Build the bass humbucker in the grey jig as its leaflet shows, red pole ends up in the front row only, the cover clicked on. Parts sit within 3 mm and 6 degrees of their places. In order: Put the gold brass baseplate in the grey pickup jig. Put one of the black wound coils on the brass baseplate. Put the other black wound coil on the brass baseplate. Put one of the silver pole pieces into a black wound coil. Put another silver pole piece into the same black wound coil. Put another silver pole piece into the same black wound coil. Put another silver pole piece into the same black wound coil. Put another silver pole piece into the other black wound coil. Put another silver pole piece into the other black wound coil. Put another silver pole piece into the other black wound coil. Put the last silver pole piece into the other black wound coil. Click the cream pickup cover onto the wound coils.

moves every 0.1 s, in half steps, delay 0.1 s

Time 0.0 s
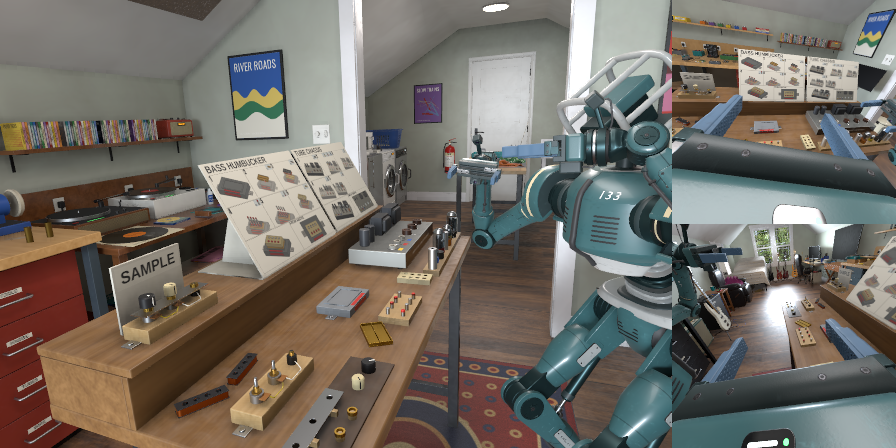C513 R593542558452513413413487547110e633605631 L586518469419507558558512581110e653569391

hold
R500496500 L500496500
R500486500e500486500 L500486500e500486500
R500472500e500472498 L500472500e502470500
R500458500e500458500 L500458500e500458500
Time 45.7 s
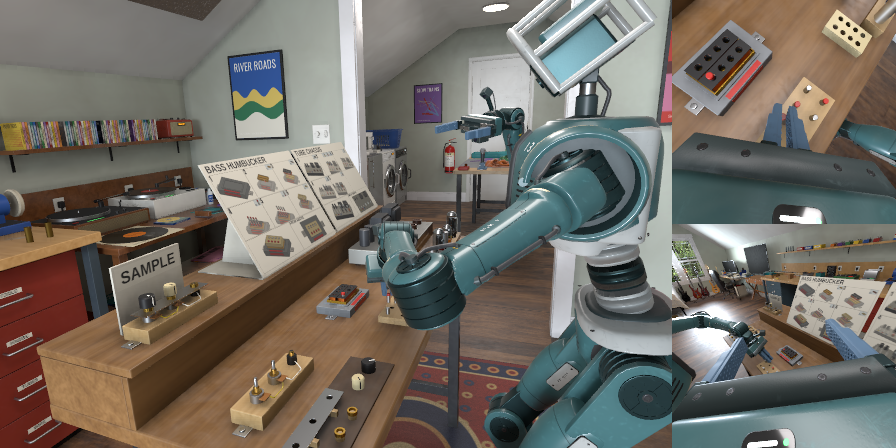C513 R576509547410513457456487589110e650572583 L524597496499579561600500502008e526553388

L410466544
L410484544
L423500539
L446514526
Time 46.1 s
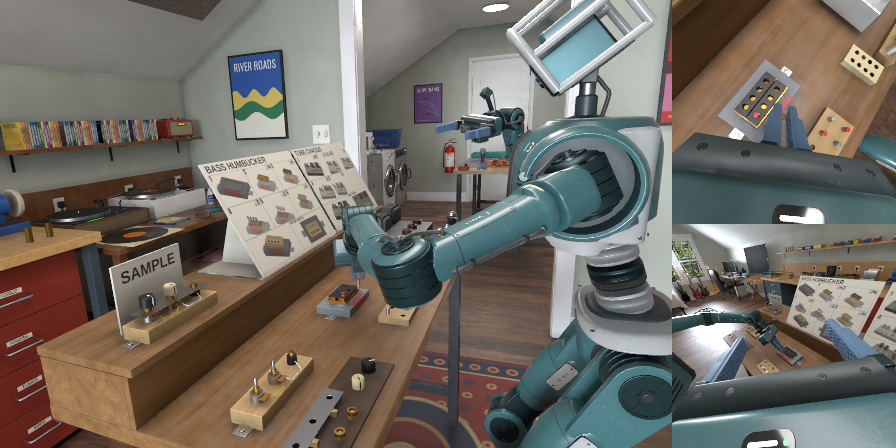C513 R576509547410513457456487589110e650572583 L506592506499579561600499502008e522551399

L471524514
L489522505
L498512501
hold
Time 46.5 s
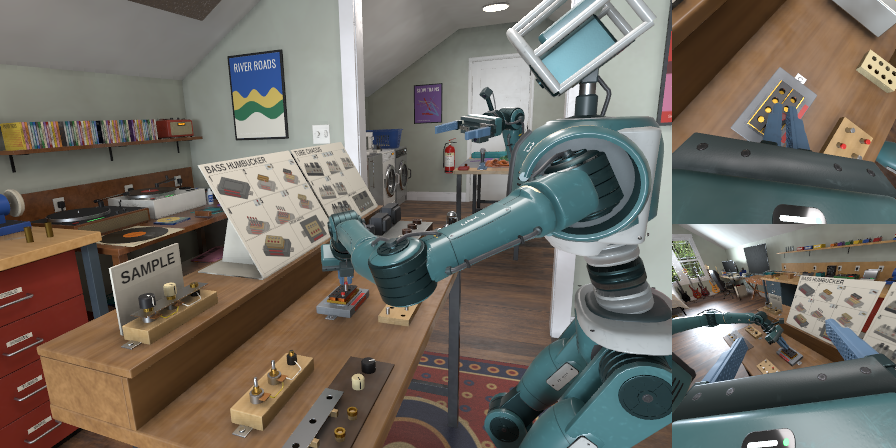C513 R576509547410513457456487589110e650572583 L502596508499579561600500502008e522553401

hold
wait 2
L499502498
L499504498
L500506500
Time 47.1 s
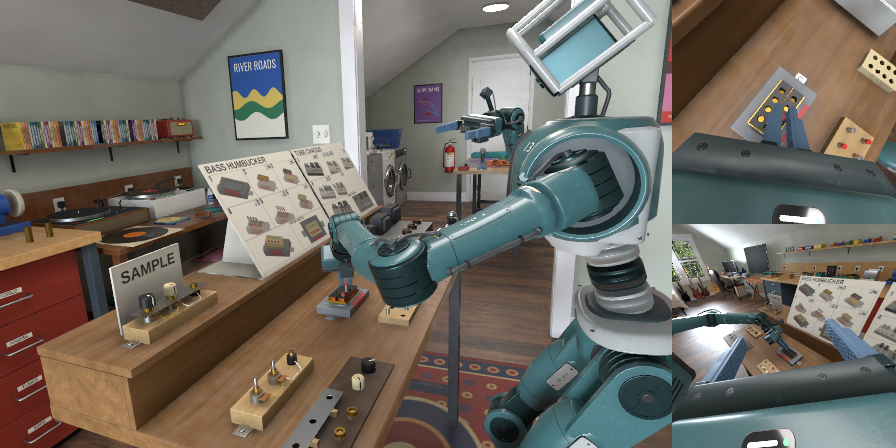C513 R576509547410513457456487589110e650572583 L502597507499579561600500502008e522553401

L500508500
L500510500
L500512500
L500512500
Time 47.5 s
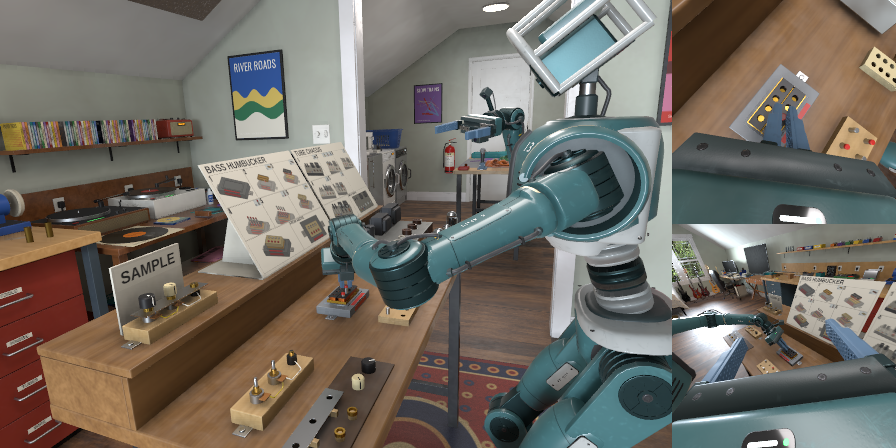C513 R576509547410513457456487589110e650572583 L502599507499579561600500502008e522554401

L500510500
L500510500
L501510502
L500508500
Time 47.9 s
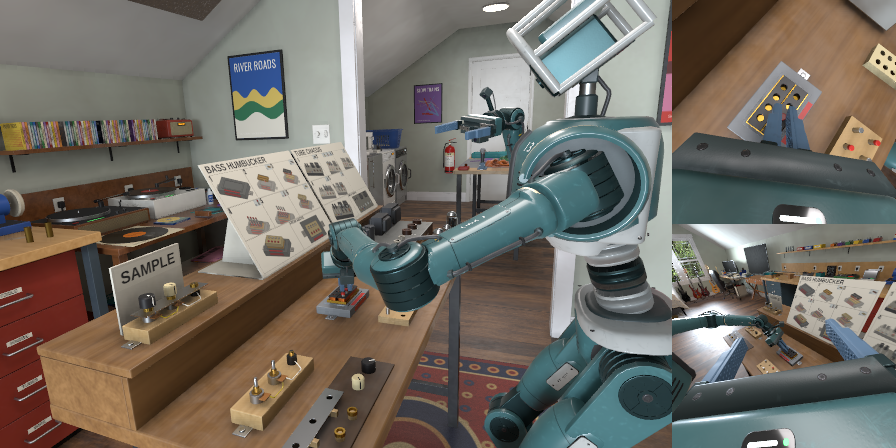C513 R576509547410513457456487589110e650572583 L502601507499579561600500502008e522555401

L500504500
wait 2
L500504500500500500510
L500504500500500500508
hold
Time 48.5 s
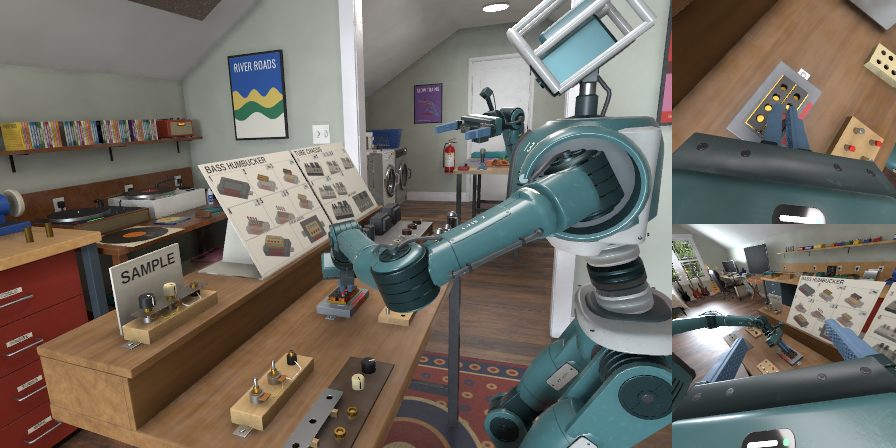C513 R576509547410513457456487589110e650572583 L502601507499579561600500502013e523555401

hold
L500492500
L502478499e493482499
L519466498
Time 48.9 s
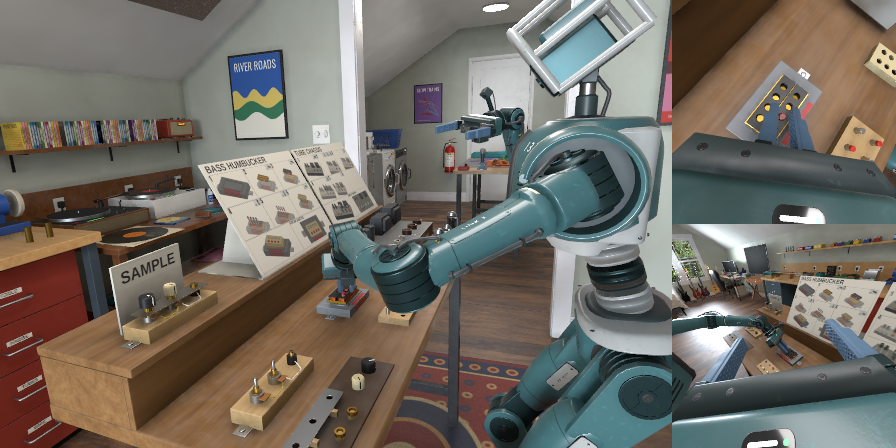C513 R576509547410513457456487589110e650572583 L502600507499579561600500502016e522554401

L547466491
L569478487
L584496485
L590510484
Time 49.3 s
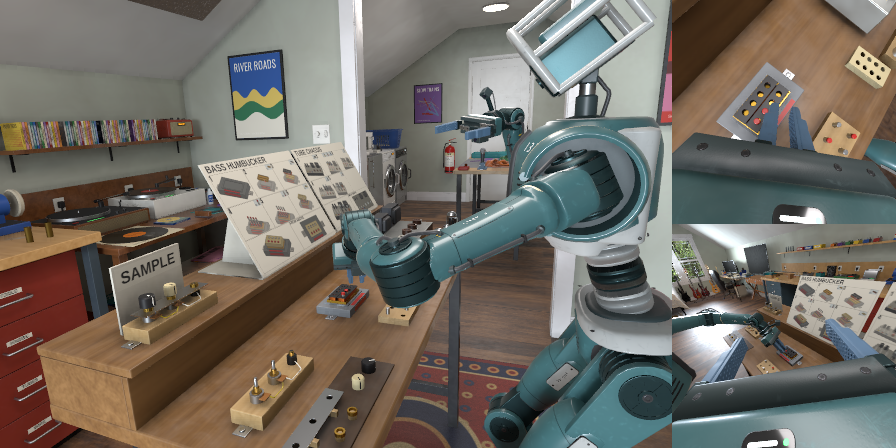C513 R576509547410513457456487589110e650572583 L513595505498579561600500502016e523552396

L588516485502500499500
L572524488
L551536491
L531538494
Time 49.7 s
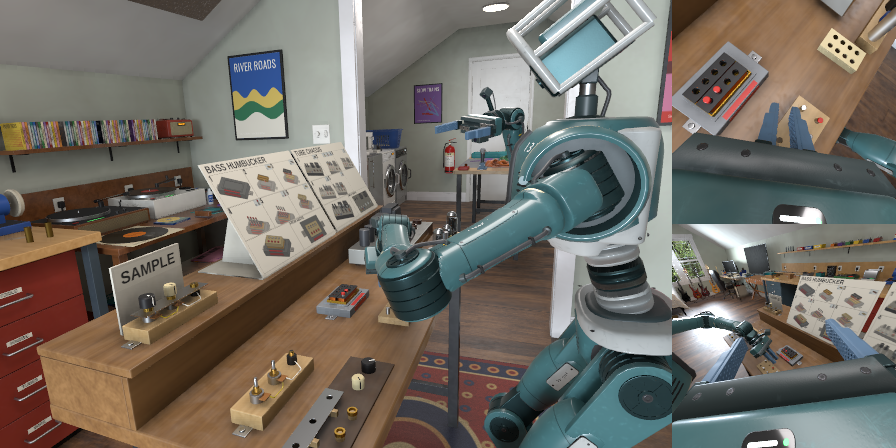C513 R576509547410513457456487589110e650572583 L530599502498578562600500503016e526557393

L514534498
L504522500
hold
hold
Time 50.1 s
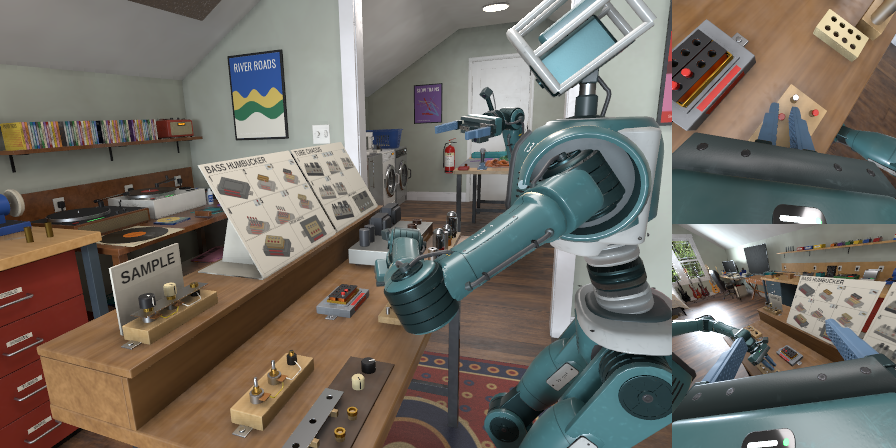C513 R576509547410513457456487589110e650572583 L533605502499578562600500502016e527560393

hold
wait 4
L500500500500500500484
hold
hold
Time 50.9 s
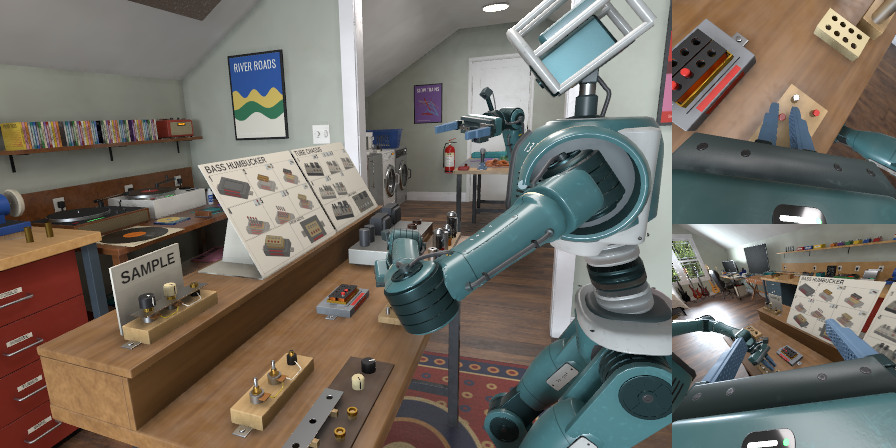C513 R576509547410513457456487589110e650572583 L533605502499578562600500502010e527559393

hold
L498490501
L496470502
L477454507
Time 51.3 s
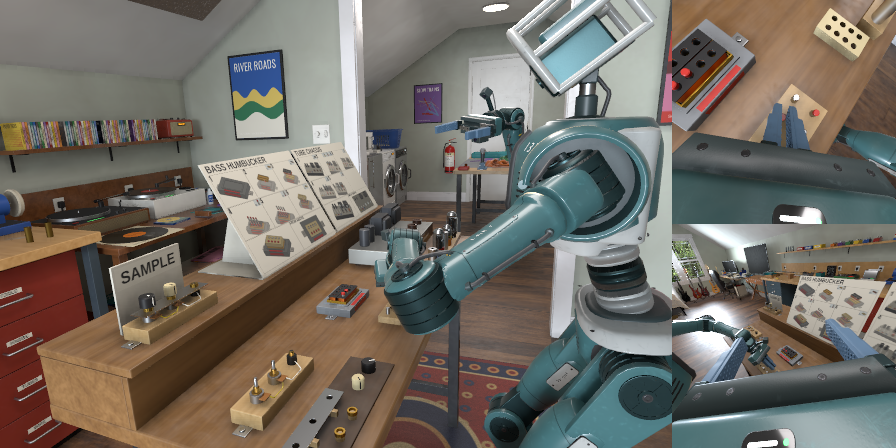C513 R576509547410513457456487589110e650572583 L532603502499579562600500502008e526558393

L447448518
L421452529e476464529
L405466534
L406484531
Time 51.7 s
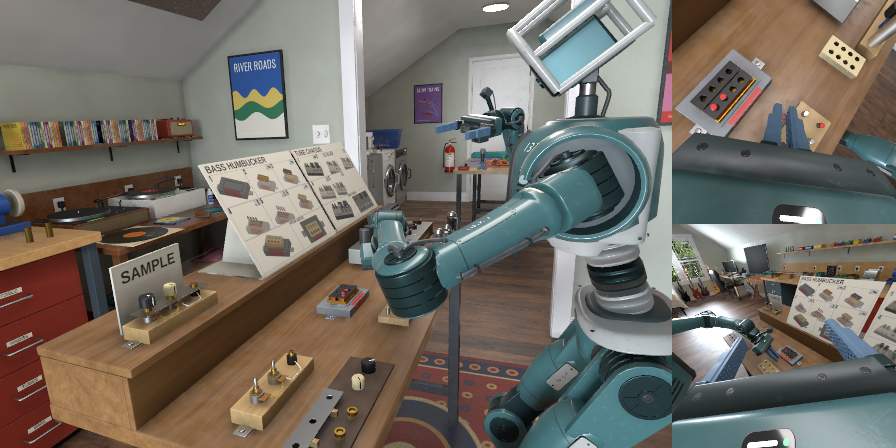C513 R576509547410513457456487589110e650572584 L520593506499579562600500502008e522552398

L420500527
L443512520501498502500
L469524510
L488524503
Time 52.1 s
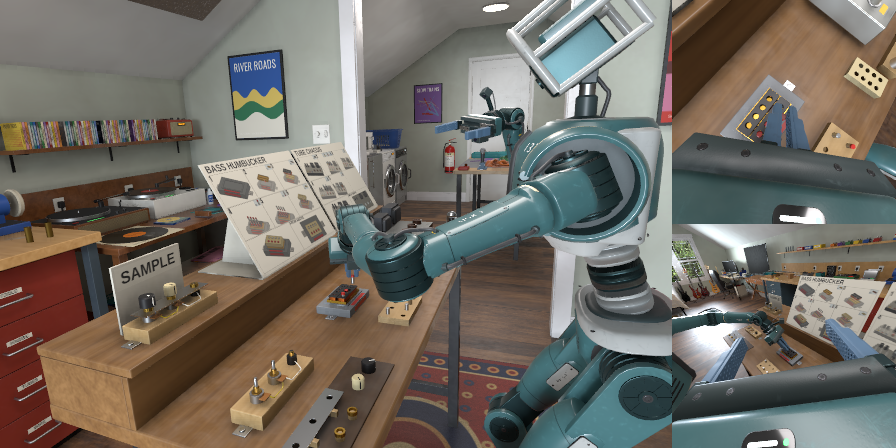C513 R576509547410513457456487589110e650572584 L505594512499579562600500503008e521552404

hold
hold
hold
hold
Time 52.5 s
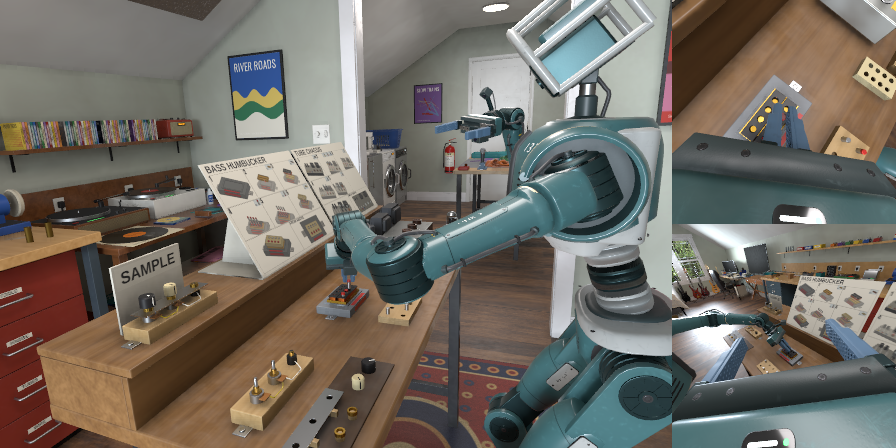C513 R576509547410513457456487589110e650572584 L504596512498579562600500503008e521553404

hold
L500502500
L498504501
L498508501
L501510502
L501510502
L500510500
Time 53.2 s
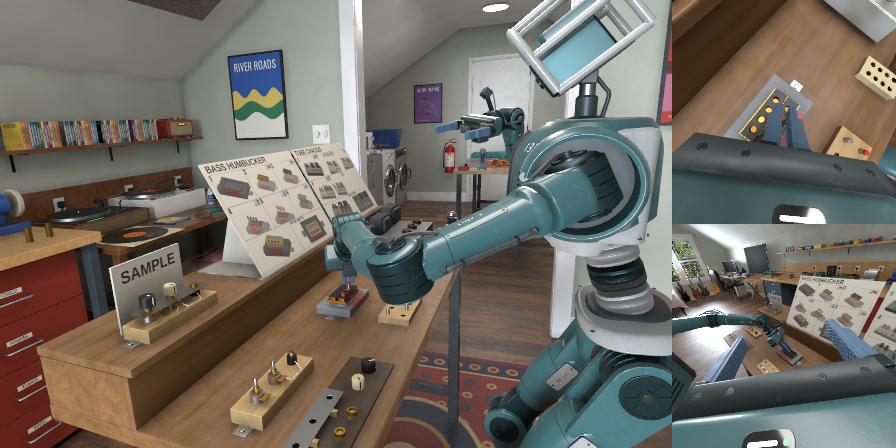C513 R576509547410513457456487589110e650572584 L504598512498579562600500503008e521554405

L500510500
L500510500
L500510500
L499510498
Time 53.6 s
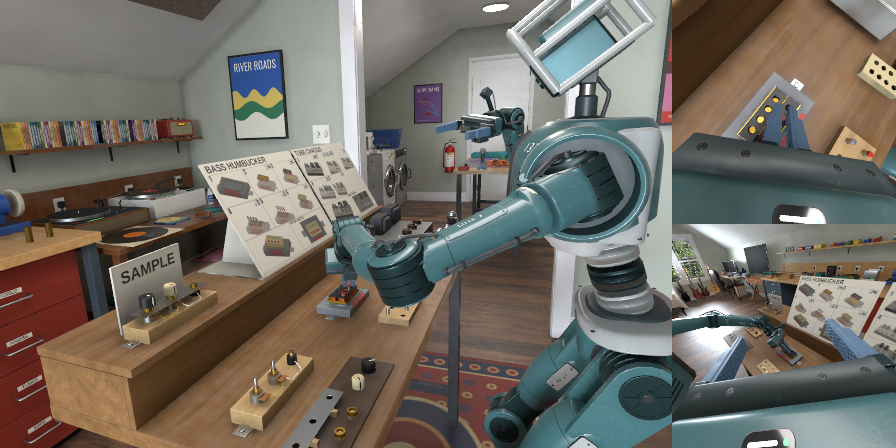C513 R576509547410513457456487589110e650572584 L504600512498578562600500503008e522555405

L499508498
hold
L500502500
hold
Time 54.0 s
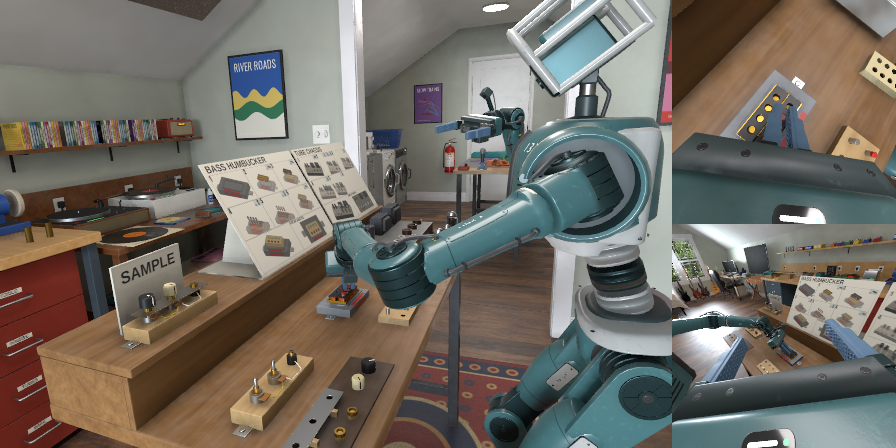C513 R576509547410513457456487589110e650572584 L504601512498578562600500503008e522555404

hold
L500502500500500500510
L500502500500500500508
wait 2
L503490501
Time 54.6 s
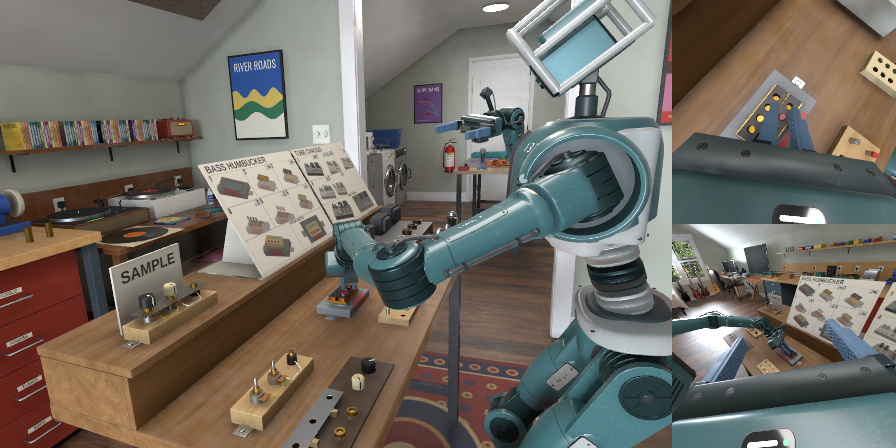C513 R576509547410513457456487589110e650572584 L504601512498578562600500503016e522555404

L506472499
L527462496
L562468491
L590484489
